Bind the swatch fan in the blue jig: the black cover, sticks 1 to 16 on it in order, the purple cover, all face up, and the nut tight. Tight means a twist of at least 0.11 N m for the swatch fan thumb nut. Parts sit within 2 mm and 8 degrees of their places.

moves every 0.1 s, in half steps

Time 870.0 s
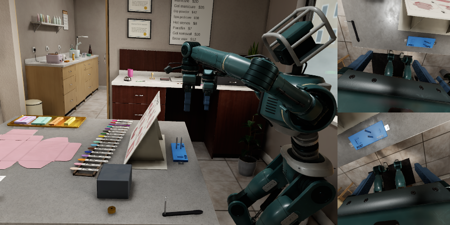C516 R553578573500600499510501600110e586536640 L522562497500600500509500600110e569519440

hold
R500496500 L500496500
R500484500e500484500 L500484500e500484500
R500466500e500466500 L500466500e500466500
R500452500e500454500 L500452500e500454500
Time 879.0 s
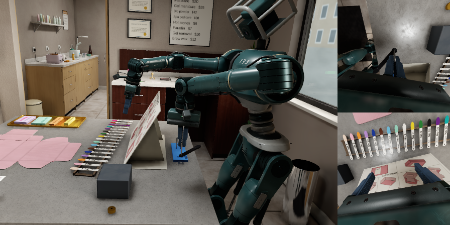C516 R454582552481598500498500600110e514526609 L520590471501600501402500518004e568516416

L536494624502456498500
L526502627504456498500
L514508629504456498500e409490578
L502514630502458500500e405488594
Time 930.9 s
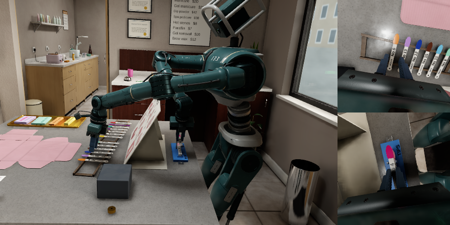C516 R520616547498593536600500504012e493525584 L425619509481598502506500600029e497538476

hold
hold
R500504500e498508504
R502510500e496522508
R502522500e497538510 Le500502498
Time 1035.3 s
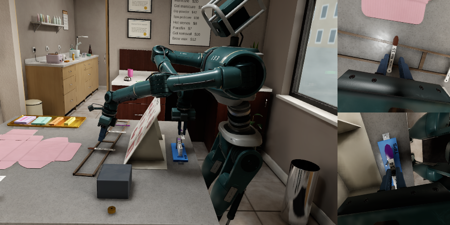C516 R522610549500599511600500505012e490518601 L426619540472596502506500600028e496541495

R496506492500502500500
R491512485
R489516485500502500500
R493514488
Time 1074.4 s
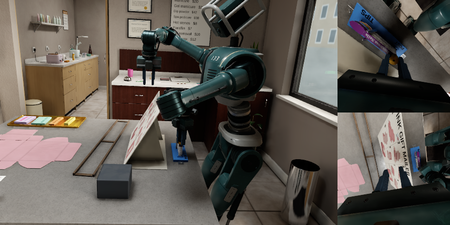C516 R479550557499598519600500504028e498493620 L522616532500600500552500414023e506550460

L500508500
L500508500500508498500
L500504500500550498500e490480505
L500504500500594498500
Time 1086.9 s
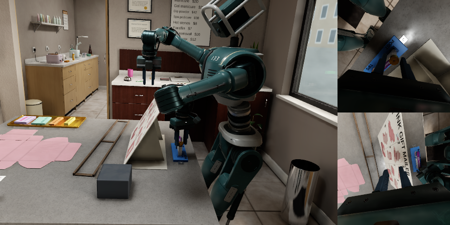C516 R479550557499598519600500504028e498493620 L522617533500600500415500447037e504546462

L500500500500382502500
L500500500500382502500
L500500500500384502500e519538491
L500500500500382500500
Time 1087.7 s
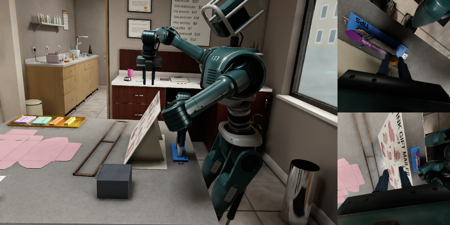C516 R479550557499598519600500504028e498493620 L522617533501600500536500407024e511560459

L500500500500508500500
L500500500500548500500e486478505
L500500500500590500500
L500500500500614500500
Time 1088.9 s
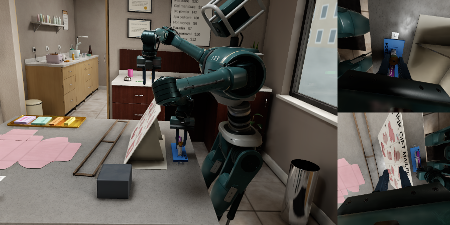C516 R479550557499598519600500504028e498493620 L522617533500600500402500519023e501540464

L500500500500616500500
L502500500498618498500
L500500500498618498500e488458527
L500500500498618500500
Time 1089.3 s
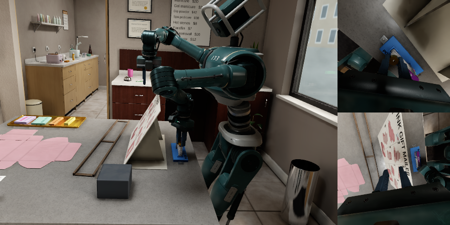C516 R479550557499598519600500504028e498493620 L522617533500600500449500586023e499532468

L500500500498618500500
L500500500498618498500
L500500500498618498500e492456527
L500500500498618500500
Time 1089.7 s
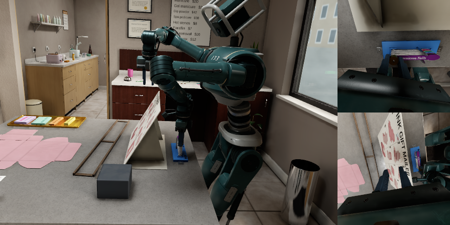C516 R479550557499598519600500504028e498493620 L522617533500600501530499595023e497523473

L500500498498616500500
L500500498498618500500e496456532
L500500500498618500500
L500500500498616500500
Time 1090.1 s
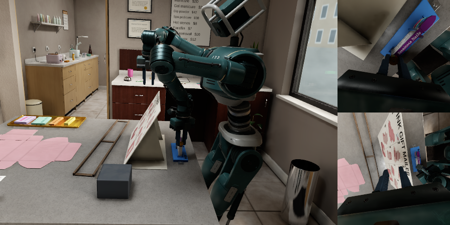C516 R479550557499598519600500504028e498493620 L522617533500600501591500541023e497515480

L500500500498618498500
L500500500498618498500
L500500500498608500500e505462542
L500500500500570500500
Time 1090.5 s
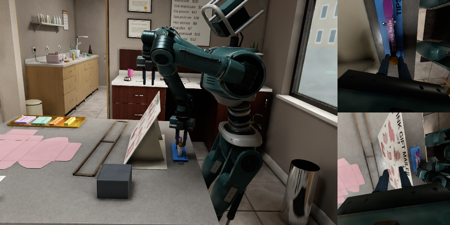C516 R479550557499598519600500504028e498493620 L522617533500600500593500464023e497507487

L500500500498528500500
hold
L500500500500500500500
hold
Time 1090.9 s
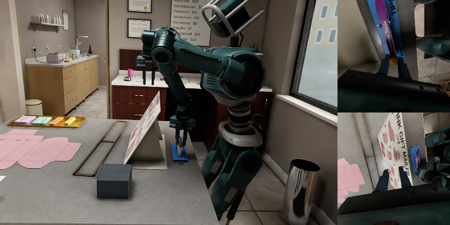C516 R479550557499598519600500504028e498493620 L522617533500600500591500459023e498506489

hold
hold
L500500500500500500514
hold
hold
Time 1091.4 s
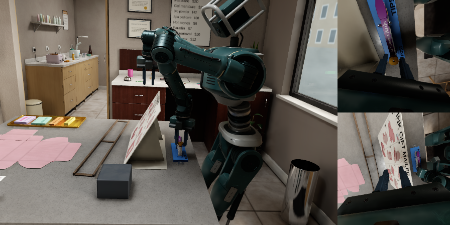C516 R479550557499598519600500504028e498493620 L522617533500600500591500459037e498506489

hold
L500500500500492500500
L500500500500454500500
L500500500500410500500
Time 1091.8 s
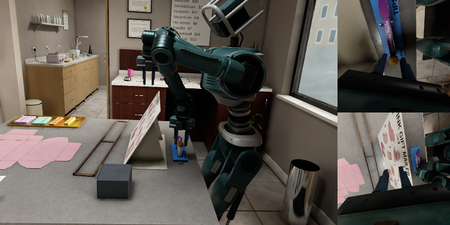C516 R479550557499598519600500504028e498493620 L522617533500600500593500464037e497507487

L500500500500386502500
L500500500500384502500
L500500500500384500500
L500500500500382500500
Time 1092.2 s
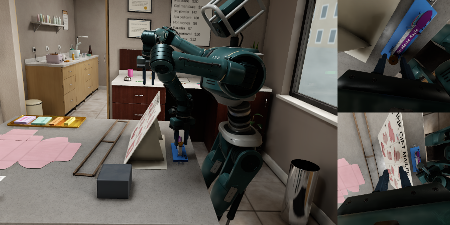C516 R479550557499598519600500504028e498493620 L522617533500600500586500550037e497516479

L500500500500382500500
L502500500502384502500e502532472
L500500500502384502500
L500500500500382500500
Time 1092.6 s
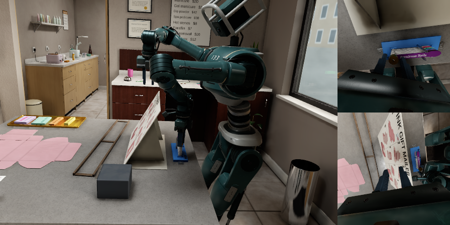C516 R479550557499598519600500504028e498493620 L522617533500600500530500596037e497523473

L500502500500382500500
L500500500500384502500
L500500500500384502500e509538479
L500500500500384500500
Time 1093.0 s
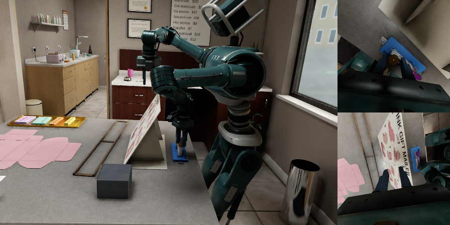C516 R479550557499598519600500504028e498493620 L522617533500600500440500580037e499532468

L500500500502382500500
L500500500502382502500e511534481
L500500500500384502500
L500500500500384500500
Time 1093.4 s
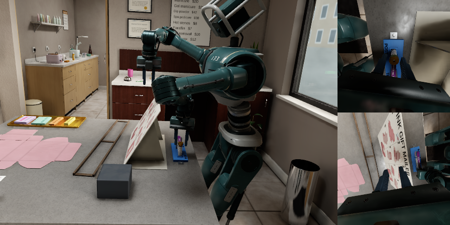C516 R479550557499598519600500504028e498493620 L522617533500600500400500508037e501540464

L500500500500382500500
L500500500500382500500
L500500500500382500500
L500502500500384500500e517536489
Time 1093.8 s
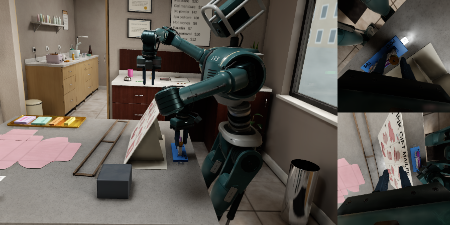C516 R479550557499598519600500504028e498493620 L522617533500600500428500430037e505549461

L502502500500384502500
L500500500500384502500
L500500500500382500500e520536493
L500500500500390500463
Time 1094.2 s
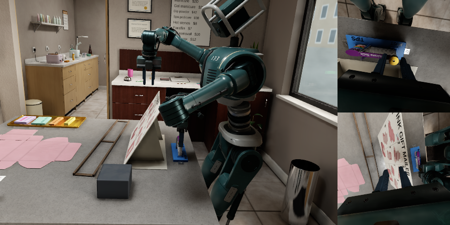C516 R479550557499598519600500504028e498493620 L522617533500600500505500400037e509556459

L500500500500430500500
hold
L500500500500496500500
hold
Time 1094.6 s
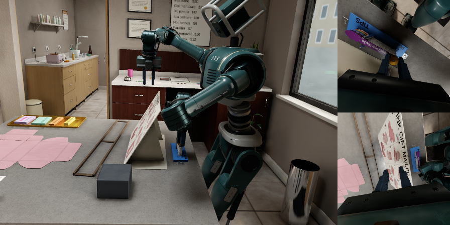C516 R479550557499598519600500504028e498493620 L522617533501600500536500407023e511559459

hold
L500500500500508500500
L500500500500548500500
L500500500500590500500
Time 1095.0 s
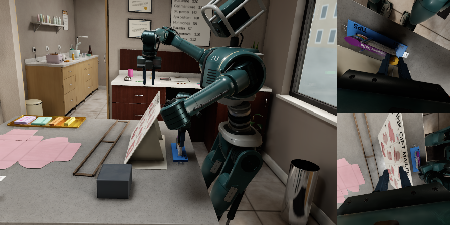C516 R479550557499598519600500504028e498493620 L522617533500600500514500401023e510558459

L500500500500612500500e477458509
L500500500500616500500
L500500500500618500500
L500500500500618500500
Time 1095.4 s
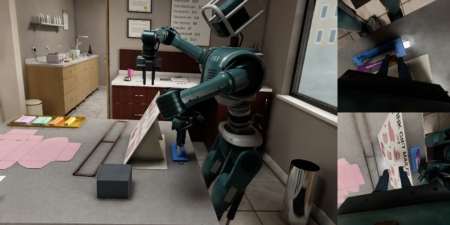C516 R479550557499598519600500504028e498493620 L522617533500600500436500423023e506550460

L500500500500618500500e481458515
L500500502500618500500
L500500502498620500500
L500500500498618498500
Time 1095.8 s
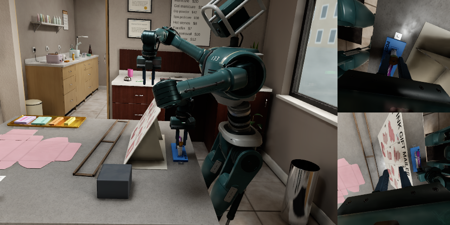C516 R479550557499598519600500504028e498493620 L522617533499600500400499498023e502542463

L500500500500616498500e487460517
L500500500500616498500
L500500500498616500500
L500500500500618500500e489460523
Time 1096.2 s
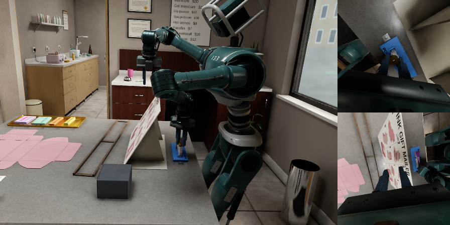C516 R479550557499598519600500504028e498493620 L522617533500600500424500565023e500534467

L500500500498618500500
L500500500498618500500
L500500500498618498500
L500500498498618498500e494460528
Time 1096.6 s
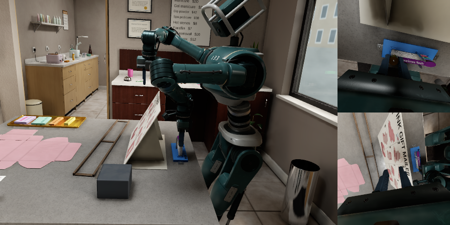C516 R479550557499598519600500504028e498493620 L522617533500600501510499600023e498526472

L500500498498618500500
L502500498498616500500e496460534
L500500500498618500500
L500500500498618500500
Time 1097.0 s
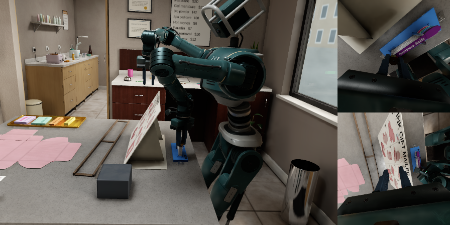C516 R479550557499598519600500504028e498493620 L522617533500600501581500559023e497517478

L500500500498618500500e498458536
L500500500498616498500
L500500500498616498500
L500500500498610500500
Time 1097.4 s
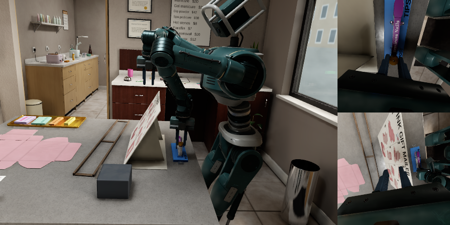C516 R479550557499598519600500504028e498493620 L522617533501600500598500479023e497509485

L500500500500572500500
L500500500500528500500
hold
hold
hold
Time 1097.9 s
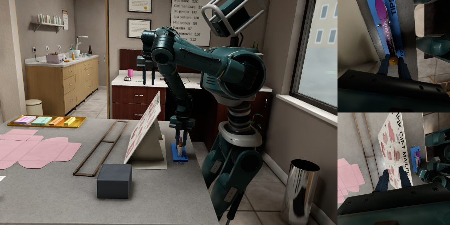C516 R479550557499598519600500504028e498493620 L522617533500600500591500459023e497507488

L500502500500500500514
hold
hold
hold
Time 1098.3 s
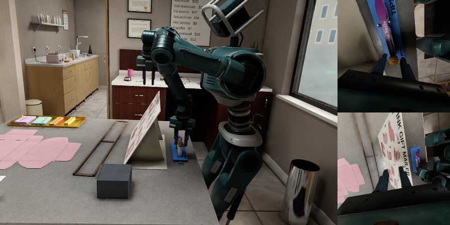C516 R479550557499598519600500504028e498493620 L522617533500600500591500459037e497507488

L500500500500492500500
L500500500500452500500e500510492
L500500500500408500500
L500500500500384500500
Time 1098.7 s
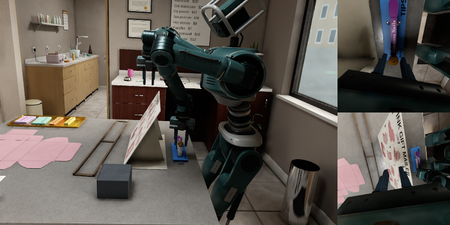C516 R479550557499598519600500504028e498493620 L522617533500600500600500491037e497509485

L500500500500380500500
L500500500500378502500
L500500500500378502500
L500500500500380500500
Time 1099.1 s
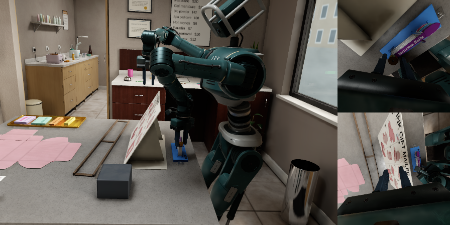C516 R479550557499598519600500504028e498493620 L522617533500600500571500570037e497518478

L500500500502380500500
L500500500502380502500
L500500500500378500500e507538476
L500500500500378500500
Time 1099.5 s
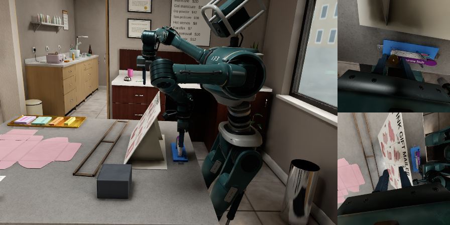C516 R479550557499598519600500504028e498493620 L522617533500600500492500600037e498527471

L500500500500378500500
L500500500500378502500
L500500500500380502500e511540481
L500500500502380502500
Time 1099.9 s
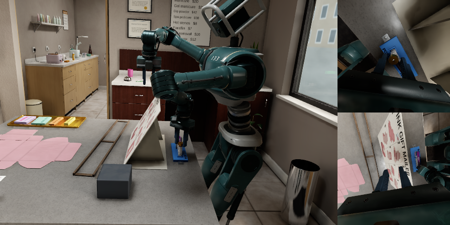C516 R479550557499598519600500504028e498493620 L522617533500600500419500558037e500535467

L500500500502378500500e513534483
L502502500500378500500
L500500500500386500463
L500500500500428500500
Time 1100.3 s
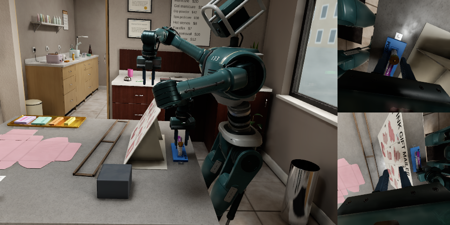C516 R479550557499598519600500504028e498493620 L522617533500600500403500476036e503543463

L500500500500472502500
hold
L500500500500500500500
hold
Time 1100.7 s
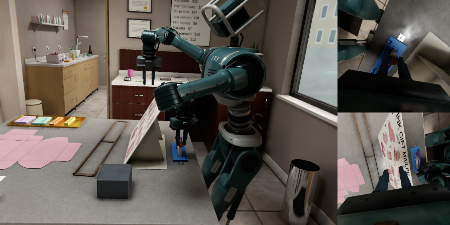C516 R479550557499598519600500504028e498493620 L522617533500600500407500464023e503544462

L500500500500508500500
L500500500500546500500
L500500500500586500500
L500500500500608500500
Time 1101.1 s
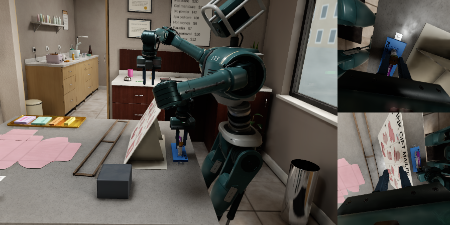C516 R479550557499598519600500504028e498493620 L522617533500600500400500495023e502542463

L500500500500612500500e485456519
L500500500500612498500
L500500502500614498500
L500500502500612500500
